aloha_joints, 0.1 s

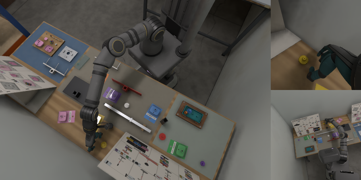R joints 7 70 52 53 -47 36 17, 661 240 825, -8 23 -97, 94 34 0, 27, tips 14 12 90, 13 67 91, 6 37 62. Torso joints 470. Base. Camera 493 375 1640, -20 -26 -95, -75 66 -2
[0.117, 1.218, 0.914, 0.930, -0.812, 0.632, 0.301, 0.34, 0.014, 0.012, 0.090, 0.013, 0.067, 0.091, 0.006, 0.037, 0.062, 0.470, 0.000, 0.000, 0.000]

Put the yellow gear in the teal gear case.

[0.088, 1.218, 0.887, 0.947, -0.824, 0.603, 0.345, 0.34, 0.013, 0.012, 0.090, 0.013, 0.068, 0.091, 0.006, 0.037, 0.062, 0.470, 0.000, 0.000, 0.000]
